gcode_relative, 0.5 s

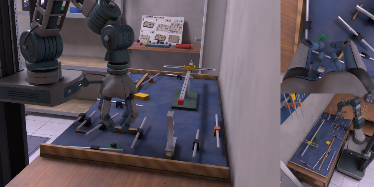R 464 -301 76, 0 1 -100, 36 93 1, 31, tips 0 -25 157, 25 0 157, 0 25 157, -26 0 157. Base. Camera 714 -1145 445, -20 93 -29, 97 22 3

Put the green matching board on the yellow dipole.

G91 G1 X-4.3 Y-21.5 Z-9.9 A0.0 B0.0 C-0.6 S31.9
